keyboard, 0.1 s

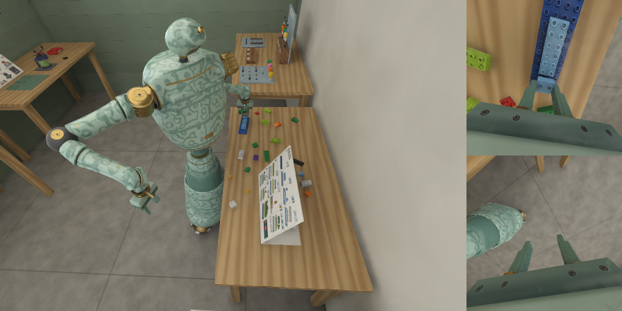R -391 864 480, 0 100 -1, -35 -1 -94, 50. L 59 1037 1339, 2 100 0, -98 2 17, 31. Base. Camera 1087, -2 74 67, 100 3 0

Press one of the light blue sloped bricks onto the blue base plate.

L> f5 s1 x10
